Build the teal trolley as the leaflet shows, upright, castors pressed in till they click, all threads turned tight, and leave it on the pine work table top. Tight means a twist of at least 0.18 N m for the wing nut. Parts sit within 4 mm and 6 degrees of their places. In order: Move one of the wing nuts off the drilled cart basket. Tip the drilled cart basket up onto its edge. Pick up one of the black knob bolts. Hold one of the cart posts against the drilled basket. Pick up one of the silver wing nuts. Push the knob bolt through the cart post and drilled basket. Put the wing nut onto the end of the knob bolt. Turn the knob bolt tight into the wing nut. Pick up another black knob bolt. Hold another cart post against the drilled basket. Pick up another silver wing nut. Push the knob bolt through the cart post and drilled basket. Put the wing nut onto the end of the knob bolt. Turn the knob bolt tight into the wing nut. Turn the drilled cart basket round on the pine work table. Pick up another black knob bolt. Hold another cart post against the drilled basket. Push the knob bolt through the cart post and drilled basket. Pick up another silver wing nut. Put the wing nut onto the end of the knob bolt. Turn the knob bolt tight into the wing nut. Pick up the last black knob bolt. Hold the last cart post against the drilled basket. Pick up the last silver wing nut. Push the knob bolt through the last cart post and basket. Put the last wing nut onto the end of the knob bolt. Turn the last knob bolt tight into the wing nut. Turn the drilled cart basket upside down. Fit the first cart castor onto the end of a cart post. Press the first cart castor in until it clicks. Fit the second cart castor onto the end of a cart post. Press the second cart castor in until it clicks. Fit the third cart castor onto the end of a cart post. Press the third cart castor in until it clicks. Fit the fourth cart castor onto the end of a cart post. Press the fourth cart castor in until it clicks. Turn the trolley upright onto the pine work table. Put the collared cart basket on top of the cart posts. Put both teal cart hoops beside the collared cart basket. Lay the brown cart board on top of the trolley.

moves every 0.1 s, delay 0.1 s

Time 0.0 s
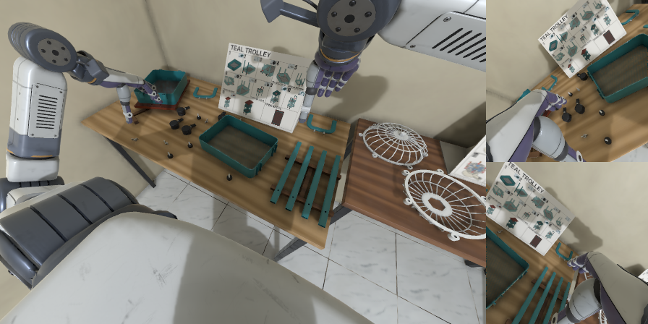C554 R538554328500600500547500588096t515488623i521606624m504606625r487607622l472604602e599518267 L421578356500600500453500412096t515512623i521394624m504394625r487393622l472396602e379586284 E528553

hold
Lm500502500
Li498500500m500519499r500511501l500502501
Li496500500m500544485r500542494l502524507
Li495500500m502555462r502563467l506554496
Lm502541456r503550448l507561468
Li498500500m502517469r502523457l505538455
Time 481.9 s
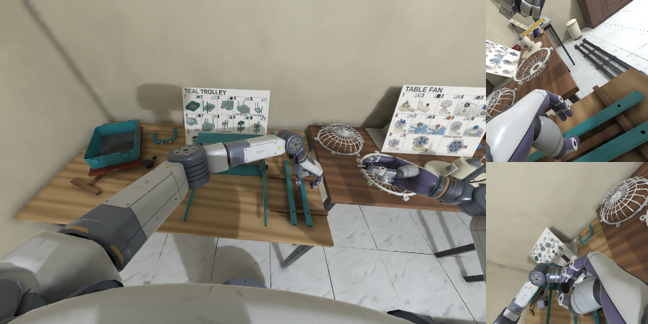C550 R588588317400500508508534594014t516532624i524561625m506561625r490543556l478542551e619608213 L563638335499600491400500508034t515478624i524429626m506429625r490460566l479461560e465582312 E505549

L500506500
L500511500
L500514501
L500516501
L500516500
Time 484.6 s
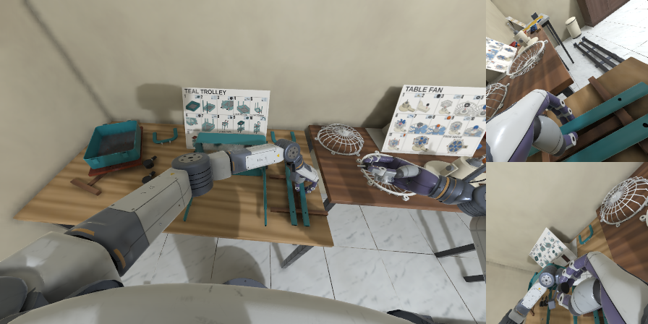C550 R588588317400500508508534594014t515532624i524561625m506561625r490543556l478542551e619608213 L563648335499600491400500508016t515471624i524441626m507439625r490460560l479460555e467587310 E505549

L500497500
L500493500m499505498r500499497l500499498
L500486500
L500479500
L500471500r499499499l500499499
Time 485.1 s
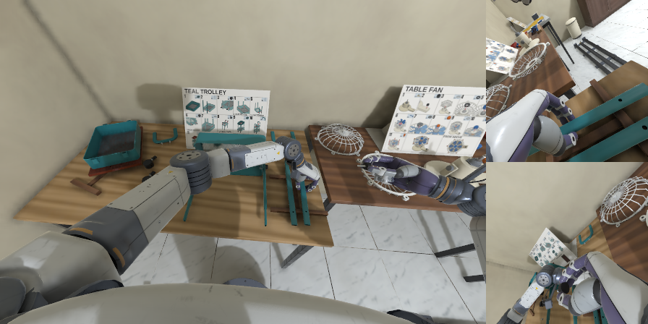C550 R588588317400500508508534594014t515532624i524561625m506561625r490543556l478542551e619608213 L563644335499600491400500508016t515471624i524441626m506439625r491459557l479459552e466586310 E505549

L500465500e494478510
L500457500e494469512
L500452500r500498499l500500499
L500448499e495466509
L500447499e496462508
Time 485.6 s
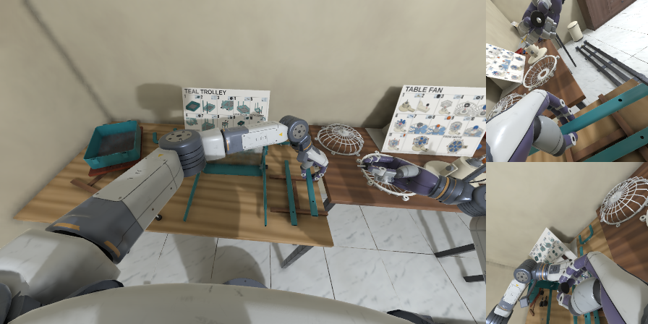C550 R588588317400500508508534594014t515532624i524561625m506561625r490543556l478542551e619608213 L563622335500600491400500508016t515471624i524441626m506439625r490457556l478458551e463573316 E505549

L500447500e498462506
L500448500e500459504
L500451500
L500456500
L500469500e502477499
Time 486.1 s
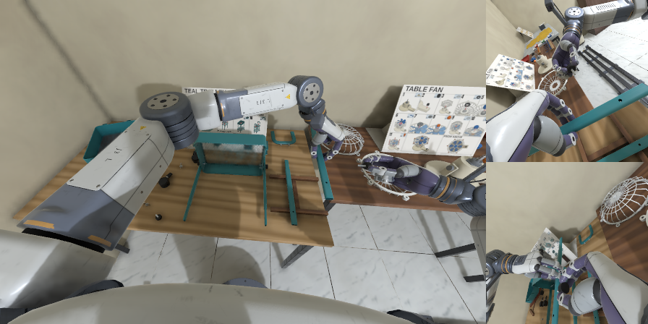C550 R588587317400500508508534594014t515532624i524561625m506561625r490543556l478542551e619608213 L562592335500600491400500508016t515471624i524441626m506439625r490457556l478458551e462549319 E505549

L500481500e502481499
L500491501e501488499
hold
hold
L500500500
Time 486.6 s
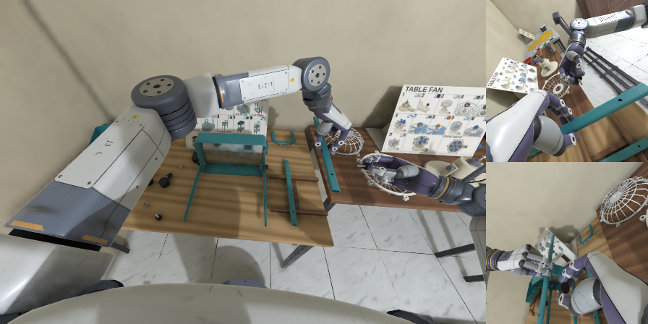C550 R588588317400500508508534594014t515532624i524561625m506561625r490543556l478542551e619608213 L563587335499600491400500508016t515471624i524441626m506439625r490457556l478458551e462544318 E505549

R499500500
R496502504499500501500 L499498500501502500500
R492505509497500502500 L498497500503504500500
R485511516495500504500 L496494500505507499500
R479516523493500505500 L494491500506511499500
R473519529491499505500 L493489500508513499500
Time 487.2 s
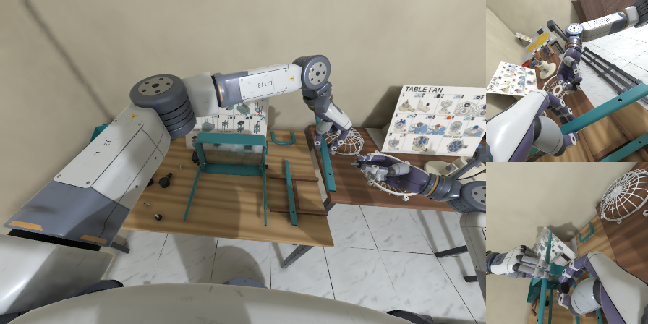C550 R584590321400497508506538592014t515532624i524561625m506561625r490543556l478542551e619609216 L562585335500600495401500514016t515471624i524441626m506439625r490457556l478458551e461543318 E505549

R470520532490499505500 L493489500509514499500
R470521533490500504500 L493490500509515499500
R469521533490500503500 L493490500509515499500e497492500
R469521533490500501500 L493491499509515499500e495487499
R469521533490500499500 L492492499509515500500
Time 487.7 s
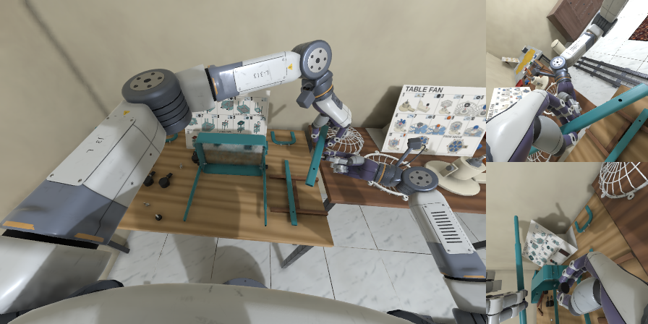C550 R566602339401490508500556583014t515532624i524561625m506561625r490543556l478542551e616612236 L558580336503599513409497542016t515471624i524441626m506439625r490457556l478458551e459539318 E505549

R470521533491500497500 L492494499509514500500
R470520533491500496500 L493496500510514499500
R472518530492500495500 L493498500510514499500
R476515525494501495500 L493499499509514500500
R482510518496501496500 L493501498509515501500
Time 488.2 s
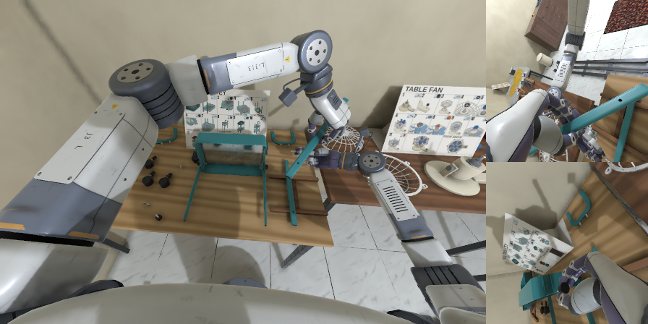C550 R551613357400497508503568573014t515532624i524561625m506561625r490543556l478542551e609612254 L554577336509595529424488563016t515471624i524441626m506439625r490457556l478458551e456537318 E505549

R489507512497501497500 L493503498510515501500
L493505499509514501500
R499501501 L493506499509514501500
L493507499509515501500
L493508499509515502500
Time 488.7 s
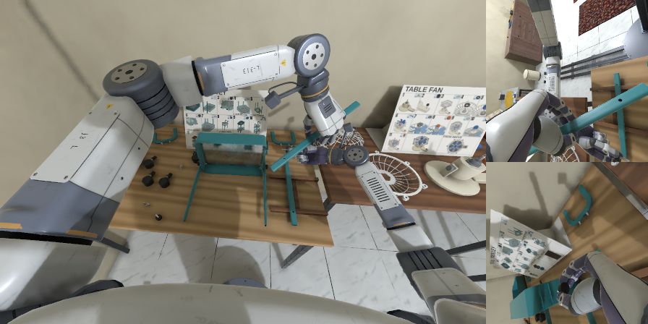C550 R547615361400500509506571570014t515532624i524561625m506561625r490543556l478542551e608612258 L551579336517590541442475577016t515471624i524441626m506439625r490457556l478458551e453538319 E505549

L493508499509515502500
L494507499509515502500
L494506499508515502500
L494506500508515502500
L493505501508515502500
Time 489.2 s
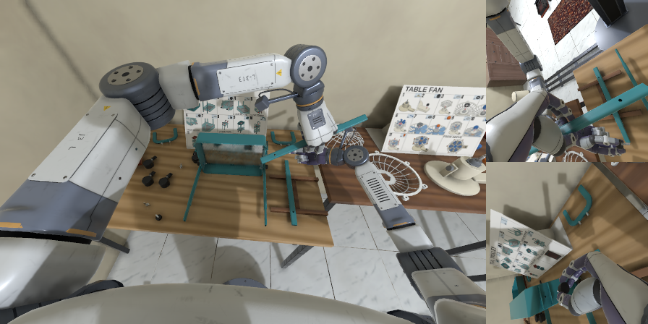C550 R547615361400500509507571570014t515532624i524561625m506561625r490543556l478542551e608612258 L548583336527583549467460585016t515471624i524441626m506439625r490457556l478458551e451539319 E505549

L494503501507515502500
L494502501507516502500
L494502501507516502500
L494501502506516502500
L494500502506516501500
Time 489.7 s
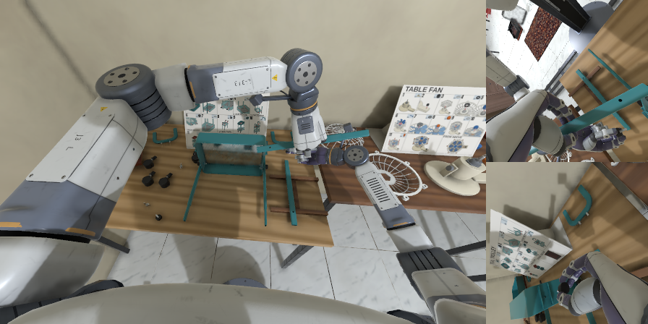C550 R547615361400500509507571570014t515532624i524561625m506561625r490543556l478542551e608612258 L544584337541576550497446584016t515471624i524441626m506439625r490457556l478458551e448540319 E505549

Rt502512497i498494498 L494499502506516501500
L494499502506516501500
L494499502506516501500
L495500502506516500500
L494501502506516500500
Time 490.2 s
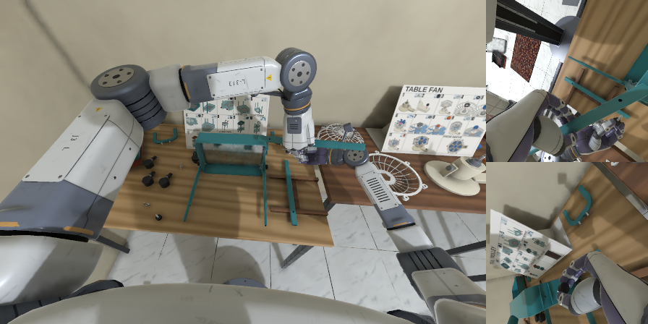C550 R547615361400500509507571570014t516532625i523561625m506561625r490543556l478542551e608612258 L542584338553572545520438576016t515471624i524441626m506439625r490457556l478458551e446540320 E505549

L494502502506516500500
L494503501506516500500
L494504501506516500500
L494506501506516500500
L494509501507516500500
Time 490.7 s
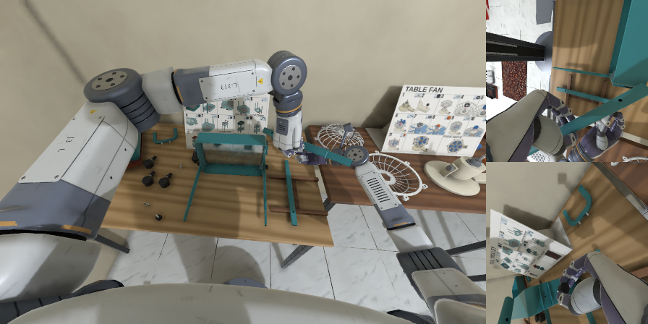C550 R547615361400500509507571570014t516532625i523561625m506561625r490543556l478542551e608612258 L539585338566567535541430559016t515471624i524441626m506439625r490457556l478458551e442542320 E505549

L493512501507516499500t502488497m500504499
Rt500512496 L493514500507516499500e487513500
L492517499507516499500e487515500
L492519498507516499500e488516500
L492522498508515499500e486513499
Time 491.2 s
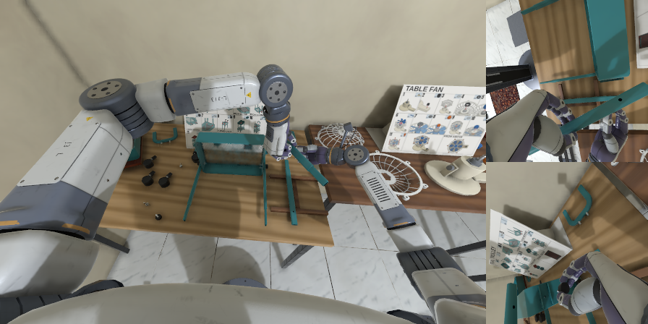C550 R547615361400500509507571570014t515532624i523561625m506561625r490543556l478542551e608612258 L536592338575562521554423534016t515471624i524440626m506439626r490457556l478458551e436547320 E505549

L492525497508515499500
L491527497508515499500
L491526498507513499500
L489524498505509500500
L488521498503505500500
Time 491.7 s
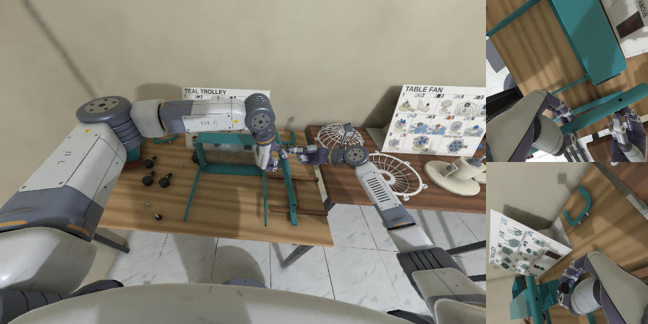C550 R547615361400500509507571570014t515532624i523561625m506561625r490543556l478542551e608612258 L531607336581558507558419505016t515471624i524440626m506439626r490457556l478458551e427556319 E505549

L488517500501502500500
L489514501500501500500
L491510501
L494506500
hold
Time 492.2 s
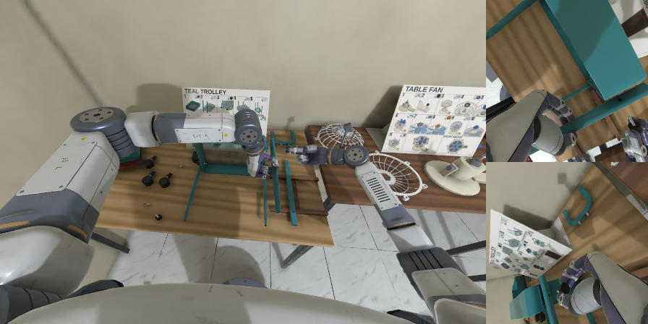C550 R547615361400500509507571570014t515532624i523561625m506561625r490543556l478542551e608612258 L526614336581558505558419501016t515471624i524440626m506439626r490457556l478458551e423560317 E505549

L500501500
L500500500
hold
hold
hold
L499499501
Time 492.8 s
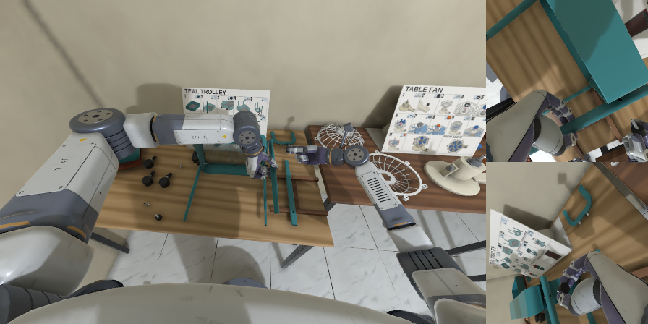C550 R547615361400500509507571570014t515532624i523561625m506561625r490543556l478542551e608612258 L525615336581558505558419501016t515471624i524440626m506439626r490457556l478458551e422560317 E505549

L497499501500501501500
L495499501499501502500
L494499501499501502500
L494499501
L495499501t503488497i498508498m500506498
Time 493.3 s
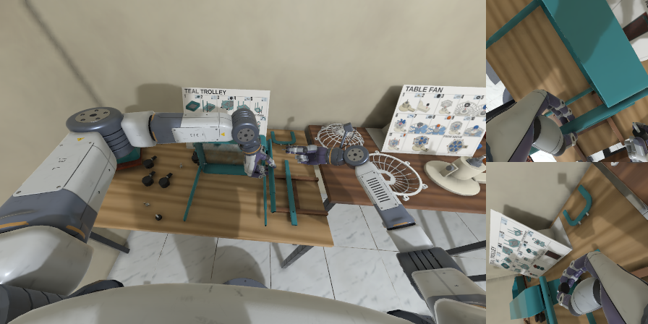C550 R547615361400500509507571570014t515532624i523561625m506561625r490543556l478542551e608612258 L522615336580560504560420501016t515471624i524440626m506439626r490457556l478458551e421559317 E505549

L497500500
L498500500
L499501500499500500500
hold
R499500500 L500501500499500499500
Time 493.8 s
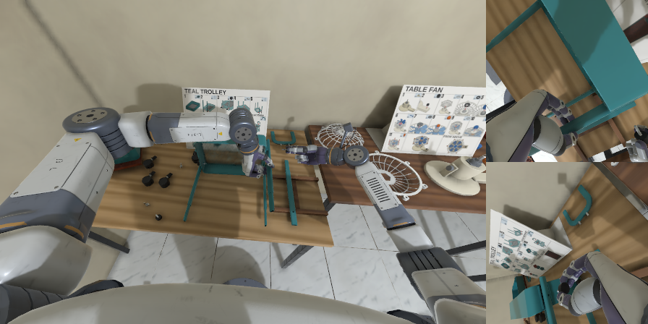C550 R547615361400500509507571570014t515532624i523561625m506561625r490543556l478542551e608612258 L521615337580560503560420502016t516471624i523440626m507439626r490457556l478458551e420559317 E505549

R497500500 L500501500498500497500
R493499501 L499502500498500494500
R489499501 L498502500499500490500
R487499501 L498501500499500487500
R487499501 L497501500499499487500
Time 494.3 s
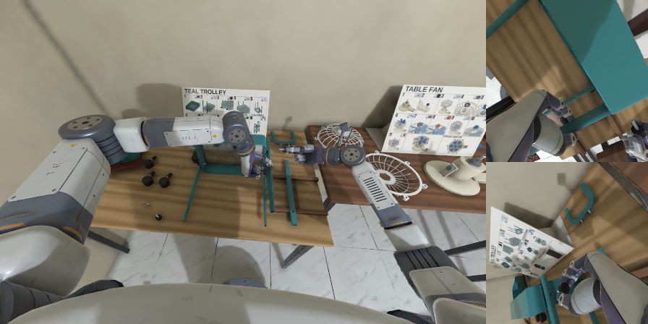C550 R543615361400500509507571570014t515532624i523561625m506561625r490543556l478542551e607613259 L521615337586551502551414504016t515471624i523441626m507439626r490457556l478458551e416563315 E505549

R490500500500500501500 L498502500499499487500
R492500500 L499502500499500487500
R494500500t500511497i500494498 L499502500499500487500
R495500501 L498502500499500487500
R496500501 L498502500499500487500
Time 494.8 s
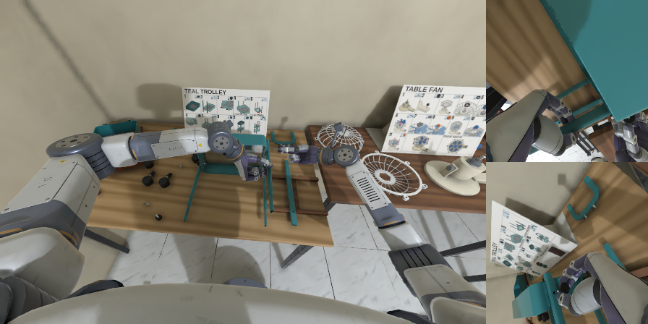C550 R538615362400499509506571570014t515532624i524560625m506561625r490543556l478542551e604614260 L521615337597526502526404506016t515471624i523441626m507439626r490457556l478458551e405573308 E505549

R496500500 L499502500499500487500
R496500500 L499502500500499487500
R496500500 L499503500500499489500
R496500500 L499502500500500492500
R496500500
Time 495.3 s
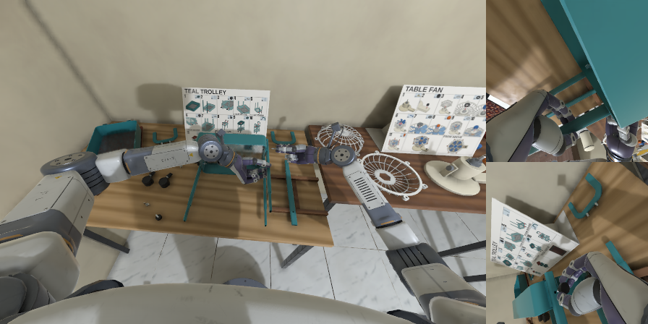C550 R536615362400499509506571570014t515532624i524560625m506561625r490543556l478542551e604614260 L521616337600505502505400506016t515471624i523440626m507439626r490457556l478458551e400581302 E505549

R497500500 L499500500500500499500
R498500500
hold
R499500500 Lt502489497i499507497m499506497
L500500500501500500500
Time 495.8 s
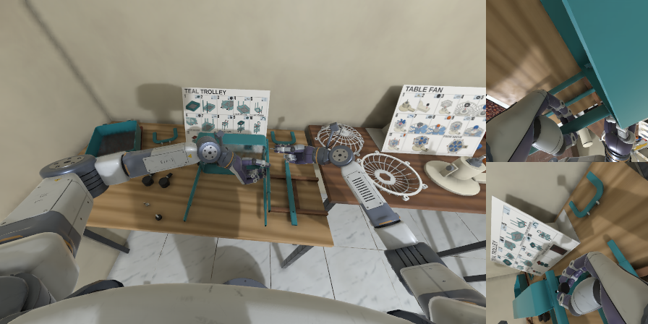C550 R535615362400499509506571570014t515532624i524560625m506561625r490543556l478542551e603614261 L520616337600504502504400506016t515471624i523440626m507439626r490457556l478458551e399581302 E505549

hold
hold
hold
R499499500500499499500
R497499501
R496500501500499499500
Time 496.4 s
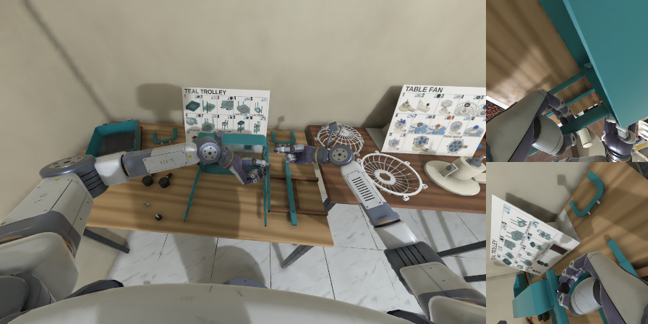C550 R534615362400500508506571571014t515532624i524560625m506561625r490543556l478542551e603614261 L520616337600504502504400505016t515471624i523441626m506440625r490457556l478458551e399581302 E505549

R495500500t502512497
R495500500
R494500500
R494500501
R494500501
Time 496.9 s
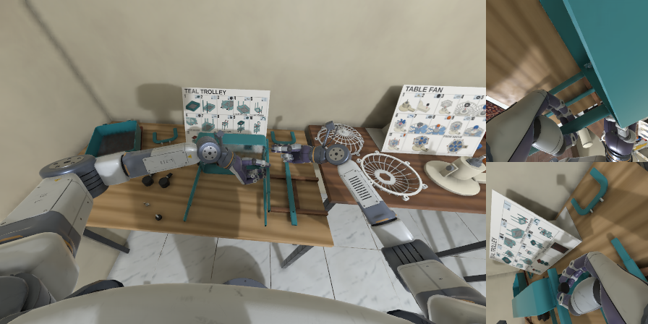C550 R531615362400501508506571571014t516532624i524561625m506561625r490543556l478542551e602614262 L520616337600504502504400505016t515471624i523441626m506440625r490457556l478458551e399581302 E505549

R494500500
R494500500
R494500500
R496500500
R497499500
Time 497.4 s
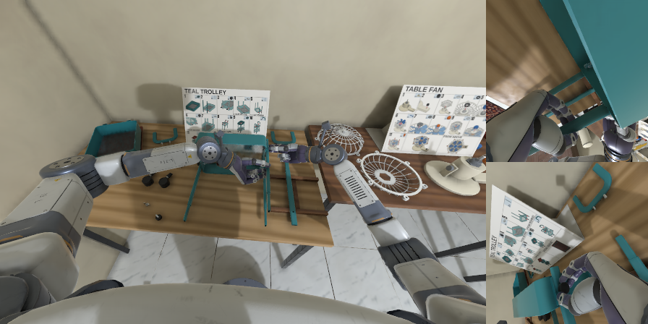C550 R528615362400501508506571571014t515532624i524560625m506561625r490543556l478542551e601615263 L520616337600504502504400505016t515471624i523441626m506440625r490457556l478458551e399581302 E505549

hold
hold
Lt501491498i500505499m500504498
Lt500497499i500502499m500501499
Lt500501500i500499500m500499500
Lt500503500i499497500m500497500
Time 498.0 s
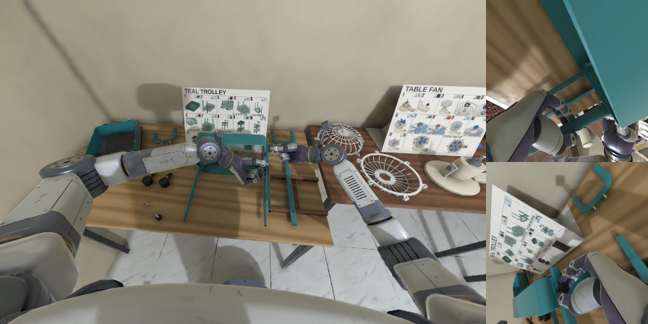C550 R528615362400501508506571570014t516532624i524561625m506561625r490543556l478542551e600615263 L520616337600504502504400505018t515472624i524439626m507438625r490457556l478458551e399581302 E505549

Lt500505500i500495500m500495500
Lt500509500i500488499m500490499r500502504l500501504
Lt500504500i500490499r500501503l500501503
Li500495500m500495500r500502507l501502505
Lr500501504l500500503
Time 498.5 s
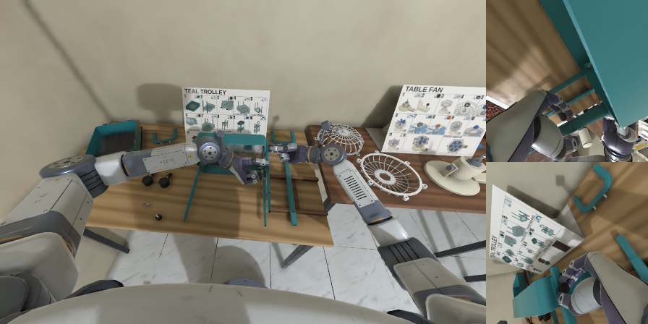C550 R528615362400501508506571570014t515532624i524560625m506561625r490543556l478542551e600615263 L520616337600504502504400505036t515479624i524428625m507428625r490458559l478459554e399581302 E505549

Lm500501500r500500504l500499503
Lm500501500r500500502l500500503
L497500500r500500502l500500502
L493499500
L486499500r500500502l501501501
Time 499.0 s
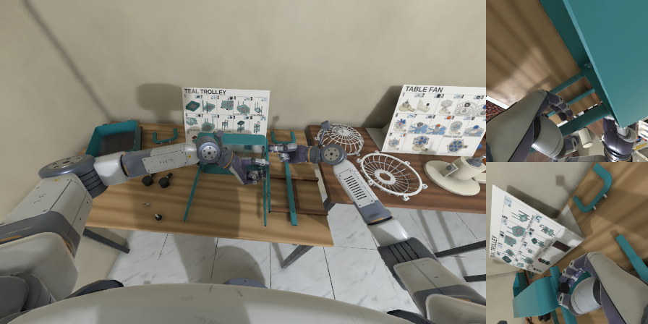C550 R528615362400501508506571570014t515532624i524560625m506561625r490543556l478542551e600615263 L519616337600504503504400505035t515478624i524429626m507429625r490459564l478460558e398581301 E505549

L481499499r500501502
L479499499r500501501e484494490
L480500499
L484500500
L490500500
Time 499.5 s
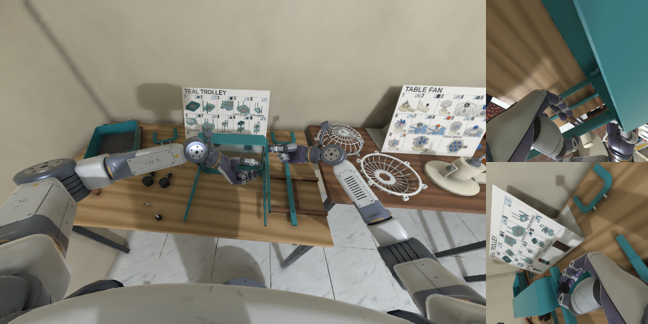C550 R528615362400501508506571571014t516532624i524561625m506561625r490543556l478542551e600615263 L509615336600504503504400505035t515478624i524429626m507429625r490460566l479461559e391579296 E505549

L495500500
hold
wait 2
Lt500501500i500498500m500501500
Lt500508502i499490502m499508496
Lt500520502i496478502m498524477
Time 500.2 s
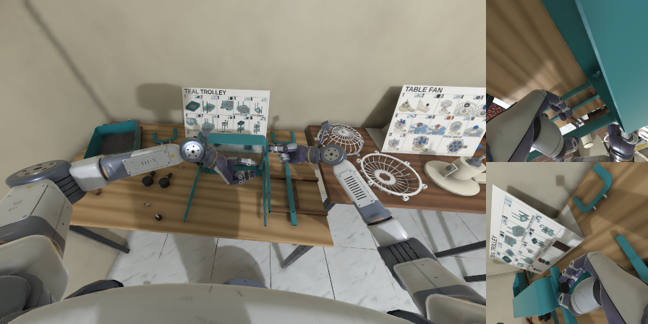C550 R528615362400501508506571570014t516532624i524561625m506561625r490543556l478542551e600615263 L508615336600504502504400505035t515479624i524427626m507429625r490460566l479461559e390579295 E505549

Lt500528499i494475499m499525462
Lt500525497i493478496m498515462
Lm500506476
Li498493498
Li499498499m501501494
